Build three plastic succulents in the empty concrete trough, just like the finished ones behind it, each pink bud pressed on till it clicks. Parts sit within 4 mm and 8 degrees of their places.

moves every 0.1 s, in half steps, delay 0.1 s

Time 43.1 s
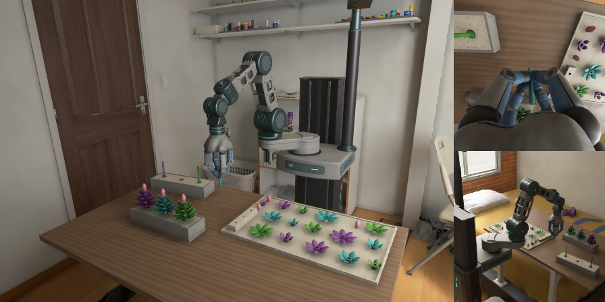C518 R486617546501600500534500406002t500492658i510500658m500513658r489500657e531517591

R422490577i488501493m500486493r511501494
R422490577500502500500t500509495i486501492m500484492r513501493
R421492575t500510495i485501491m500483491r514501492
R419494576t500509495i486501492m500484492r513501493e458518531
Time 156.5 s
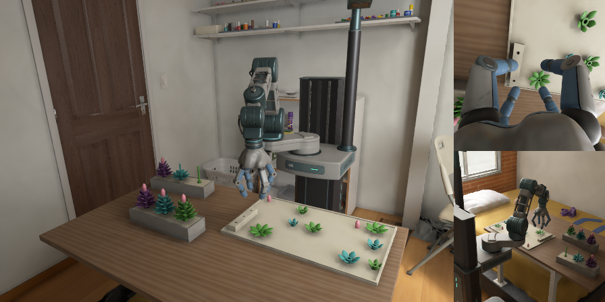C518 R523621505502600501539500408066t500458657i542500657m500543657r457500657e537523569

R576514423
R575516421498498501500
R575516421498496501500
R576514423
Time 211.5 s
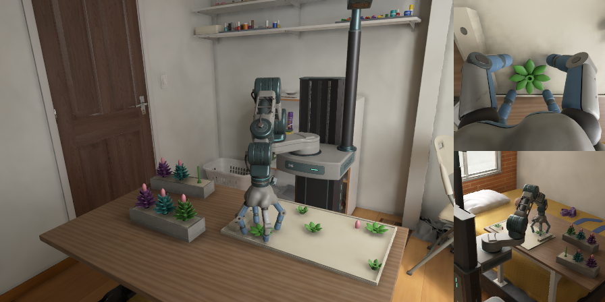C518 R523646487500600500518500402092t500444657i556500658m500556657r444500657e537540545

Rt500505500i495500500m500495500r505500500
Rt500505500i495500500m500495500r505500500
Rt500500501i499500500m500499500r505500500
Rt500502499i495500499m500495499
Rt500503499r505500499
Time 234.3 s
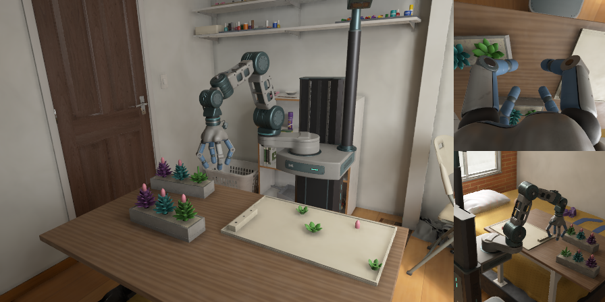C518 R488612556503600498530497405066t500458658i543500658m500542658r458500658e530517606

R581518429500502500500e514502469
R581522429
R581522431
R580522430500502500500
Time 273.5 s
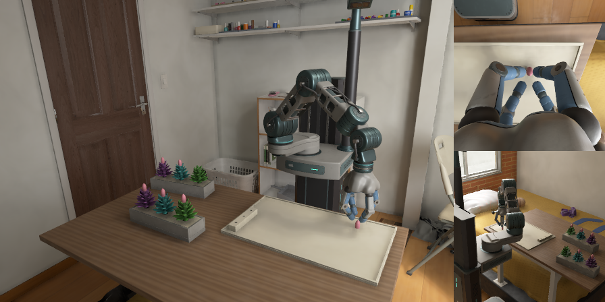C518 R605639490500600500518500402026t500477657i523500657m500522657r478500658e577534543

hold
hold
hold
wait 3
R500508500500498500500
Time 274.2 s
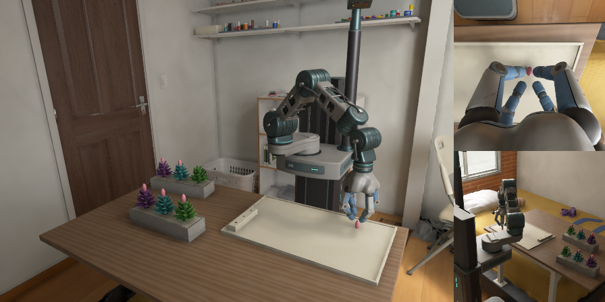C518 R605639490500600500518500402026t500477657i523500657m500522657r478500658e577535544

R501516502
R501522502
R500524500
R500522500
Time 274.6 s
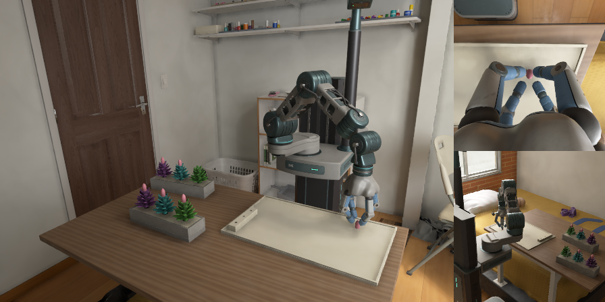C518 R605642490500600500519500402026t500477657i523500657m500522657r478500658e578536543

R500516500
hold
hold
Rt500504500i495500500m500495500r505500500
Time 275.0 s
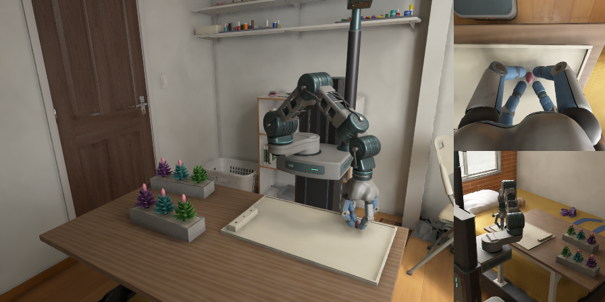C518 R605645490500600500519500402026t500477657i523500657m500522657r478500658e578537542

hold
Rt500504500m500495500r505500500
Rt500504500i495500500m500495500r506500500
Rt500504500i495500500m500495500r505500500
Rt500504500i495500500m500495500r506500500
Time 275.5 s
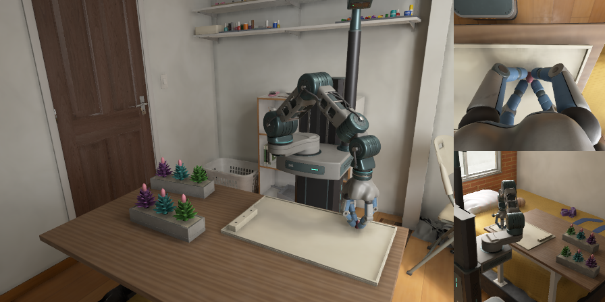C518 R605645490500600500519500402016t500482657i518500657m500517658r483500658e578537542

Rt500504501i500500499m500499500r501500500
Rt500501499i496500498m500496498r505500497
Rt500503498i492500496m500492496r508500495
Rt500503497
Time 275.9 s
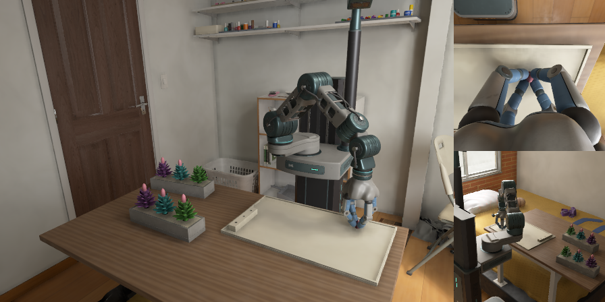C518 R605645490500600500519500402012t500484658i516500658m500515658r485500658e578537542

Ri493500497m500493496
Rr507500497
Ri494500497m500494497
R500498500
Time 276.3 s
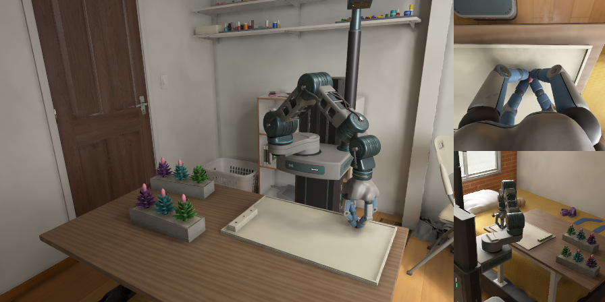C518 R605645490500600500519500402011t500485657i515500657m500515657r486500658e578537542

R500484500
R497468502
R483454510
R464448522
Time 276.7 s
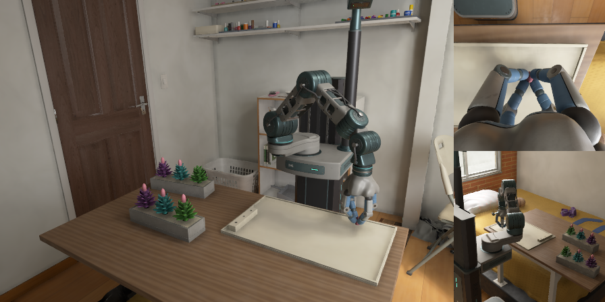C518 R605640491500600500519500402011t500485657i515500657m500515657r486500658e577535543

R438454537500498500500
R420464550
R412474555500496500500
R410480556
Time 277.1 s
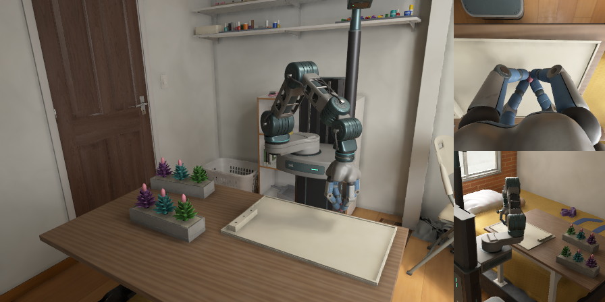C518 R591631499500600499520499402011t500485657i515500657m500515657r486500658e568528553

R410484556
R408484557503498501500
R408484557
R408484557500498500500
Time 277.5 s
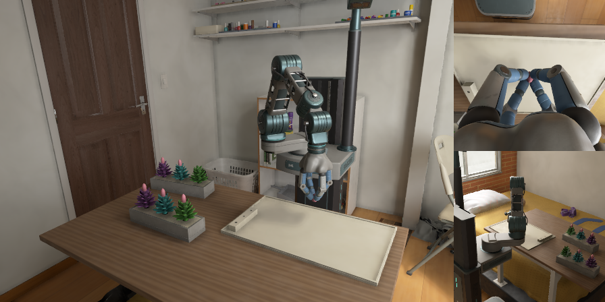C518 R571628511500600499522499402011t500485657i515500657m500515657r486500658e557522567

R410484556500496500500
R411484558
R410486556503498501500
R408484557
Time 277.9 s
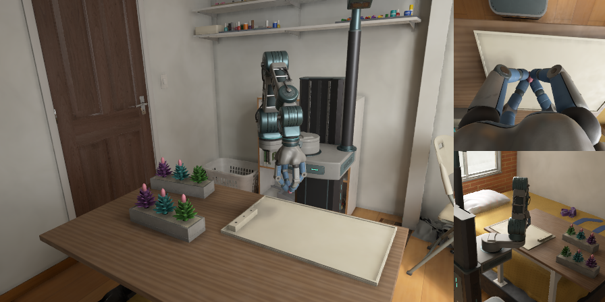C518 R551624523500600499524499403011t500485657i515500657m500515657r486500658e548518581

R408484557501498502500
R410484556
R410484556501498502500
R410484556500496500500
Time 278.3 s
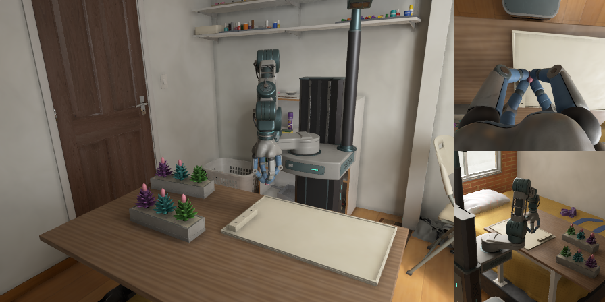C518 R531621535500600499526499403011t500485657i515500657m500515657r486500658e543516593

R410484556
R410484556501498502500
R410484556501498502500
R410484556501498502500e480506530
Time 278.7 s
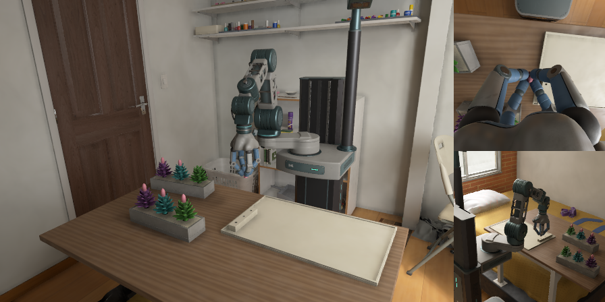C518 R511617547500600499528499404011t500485657i515500657m500515657r486500658e539515603

R408484557e475508525
R408484557500498500500
R409486554500496500500
R410486556
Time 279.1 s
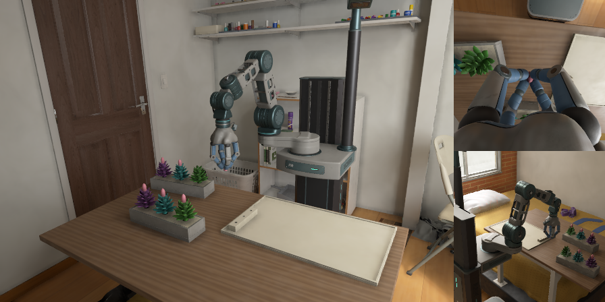C518 R491614560500600499529499404011t500485657i515500657m500515657r486500658e534516608

R410484556501498502500
R413484554501498502500
R423490546
R435498539
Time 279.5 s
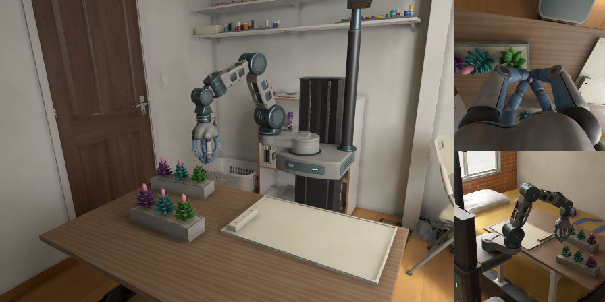C518 R472611571500600500531500405011t500485657i515500657m500515657r486500658e527518611

R456510527501498502500
R474516515
R490512506
R497504502
